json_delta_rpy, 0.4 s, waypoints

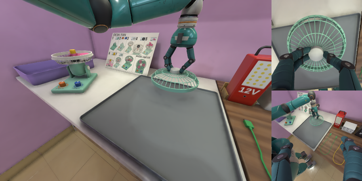R 308 -188 426, 39 64 -67, 79 -60 -11, 126, tips 0 -75 146, 12 74 147, -12 74 147. L 570 221 129, 1 0 -100, 4 -100 0, 31, tips 0 24 145, 12 -23 146, -12 -25 146. Base. Head 46 32. Camera 170 64 259, 59 61 -53, 72 -70 0

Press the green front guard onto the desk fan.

{"right": {"position": {"x": -0.1, "y": -0.2, "z": -0.2}, "rotation": {"roll": -0.1, "pitch": 0.1, "yaw": 0.0}}, "left": {"position": {"x": -38.5, "y": 137.1, "z": 46.2}, "rotation": {"roll": 0.1, "pitch": 0.2, "yaw": 6.0}, "grip": 0.13, "thumb": {"thumb_x": 0.0, "thumb_y": -17.2, "thumb_z": -5.7}, "index": {"index_x": 0.0, "index_y": 12.5, "index_z": -3.8}, "middle": {"middle_x": 0.0, "middle_y": 13.9, "middle_z": -4.0}}, "base": {"forward": -0.2, "left": -0.1, "turn_left": 0.0}}
